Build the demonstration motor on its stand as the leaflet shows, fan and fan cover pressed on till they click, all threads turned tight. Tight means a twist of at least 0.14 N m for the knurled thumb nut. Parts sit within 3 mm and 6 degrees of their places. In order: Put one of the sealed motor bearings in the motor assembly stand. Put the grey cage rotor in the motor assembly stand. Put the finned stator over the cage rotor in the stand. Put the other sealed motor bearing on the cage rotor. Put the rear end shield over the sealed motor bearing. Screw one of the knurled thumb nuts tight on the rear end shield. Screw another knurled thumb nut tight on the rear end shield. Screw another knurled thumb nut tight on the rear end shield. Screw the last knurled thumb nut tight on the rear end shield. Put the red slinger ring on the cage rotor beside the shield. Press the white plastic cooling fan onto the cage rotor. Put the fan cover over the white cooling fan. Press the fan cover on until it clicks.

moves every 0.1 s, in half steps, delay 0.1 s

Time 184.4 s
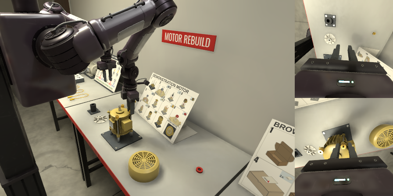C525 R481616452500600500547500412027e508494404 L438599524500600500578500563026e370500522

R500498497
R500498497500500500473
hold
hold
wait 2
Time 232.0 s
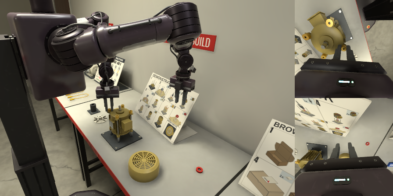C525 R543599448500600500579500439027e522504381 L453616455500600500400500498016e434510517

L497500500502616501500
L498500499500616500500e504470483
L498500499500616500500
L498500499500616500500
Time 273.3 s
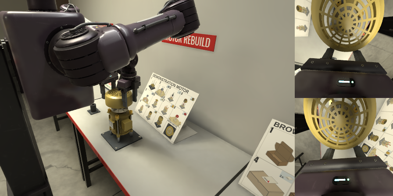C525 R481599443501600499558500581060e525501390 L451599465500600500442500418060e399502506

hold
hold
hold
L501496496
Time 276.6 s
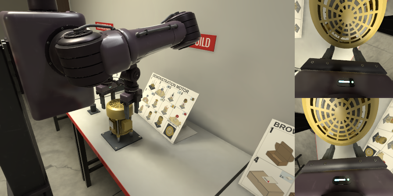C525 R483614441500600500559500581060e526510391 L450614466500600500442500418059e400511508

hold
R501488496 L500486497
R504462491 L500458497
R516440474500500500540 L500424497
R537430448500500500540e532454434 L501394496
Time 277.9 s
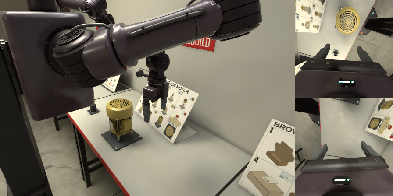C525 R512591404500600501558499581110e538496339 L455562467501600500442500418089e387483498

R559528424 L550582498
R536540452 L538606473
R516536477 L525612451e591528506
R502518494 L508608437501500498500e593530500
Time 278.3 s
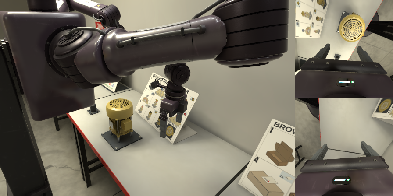C525 R525597388499600500558500581110e536504319 L466577466500600500442499418089e403486500

L498594437e583536497
L495574455e559534500
L494550477
L497530490
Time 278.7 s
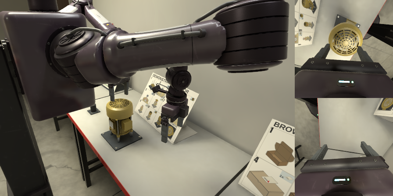C525 R526600387500600500558500581110e536505319 L467598455500600500442500418089e420493499

R497498500 L497518498
L497514500
L497514500
L497514500
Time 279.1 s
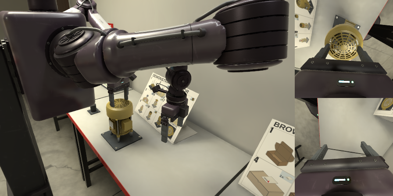C525 R526599387500600500558500581110e536505319 L467603454500600500442500418089e423496499

L497520500
L497528500
L497530500
hold
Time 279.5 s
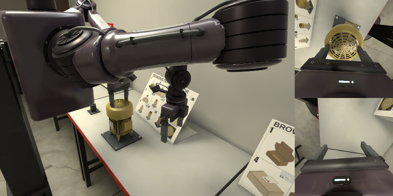C525 R525599387500600500559500581110e536505319 L467603453500600500442500418089e423496500

hold
hold
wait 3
R501498506
hold
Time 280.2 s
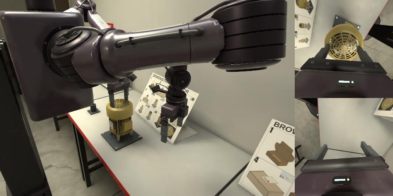C525 R525599387500600500559500581110e536505319 L467603453500600500442500418089e423497500

R499498504
hold
hold
L497504500
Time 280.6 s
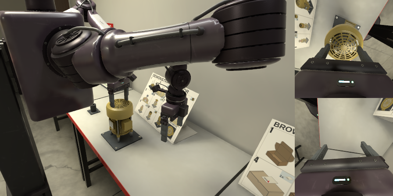C525 R526599387500600500559500581110e536505320 L467603453500600500442500418089e423497500

L495474504500500500521
L490440525e452464503
L480422549e422458506
L469438583e402480514
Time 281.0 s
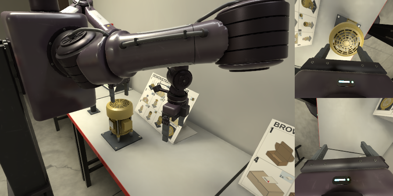C525 R527599388500600500558501581110e536505320 L467595458500600500442500418095e418493500

L462466610e395504517
L463488626e403518513
R500502503 L466502628e421526508
L468520622e442530506
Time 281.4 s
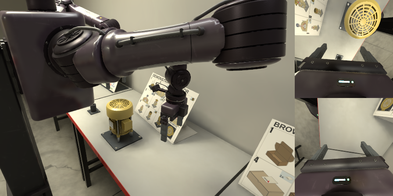C525 R525599388500600500559500581110e536505320 L459588482500600499442500418110e395492503

L468536607
L477544572e481536509
L486546537e500534510
L495530514
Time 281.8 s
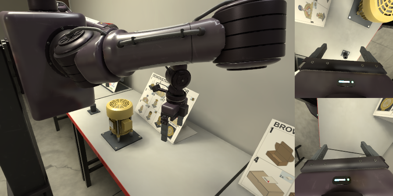C525 R526599388500600500558500581110e536505320 L453596502500600499442499418110e384500504

L499510502
hold
hold
hold
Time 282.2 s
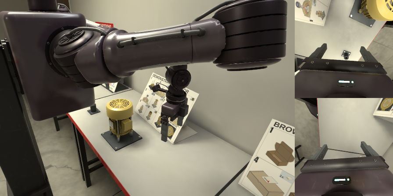C525 R526599388500600500559500581110e536505320 L453599503500600500442500418110e384502505

hold
hold
hold
hold
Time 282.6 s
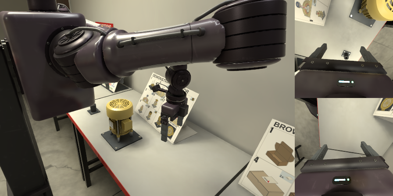C525 R526599388500600500559500581110e536505320 L453599503500600500442500418110e384502505

hold
hold
hold
hold
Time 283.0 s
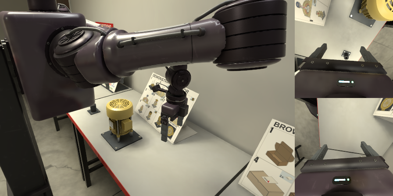C525 R526599388500600500559500581110e536505320 L453599503500600500442500418110e384502505

done
